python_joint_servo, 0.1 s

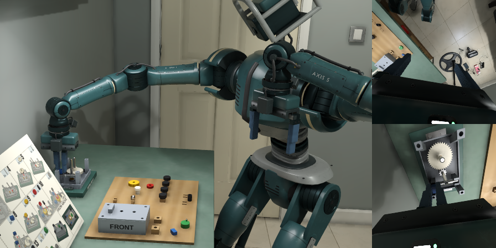R joints 86 39 -105 46 99 -76 -44, 596 -398 76, 0 -1 -100, -77 64 -1, 11. L joints 110 66 -79 129 116 -107 68, 308 249 314, 0 0 -100, 0 100 0, 110. Torso joints 361. Base. Camera 1094 943 671, -58 -76 -30, -80 60 3
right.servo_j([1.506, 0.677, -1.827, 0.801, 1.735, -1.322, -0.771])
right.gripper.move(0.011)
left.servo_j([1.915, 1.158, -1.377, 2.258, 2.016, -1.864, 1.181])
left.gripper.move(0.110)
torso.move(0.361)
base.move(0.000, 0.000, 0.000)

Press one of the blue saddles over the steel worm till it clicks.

right.gripper.move(0.000)
left.servo_j([1.914, 1.159, -1.377, 2.259, 2.015, -1.863, 1.181])
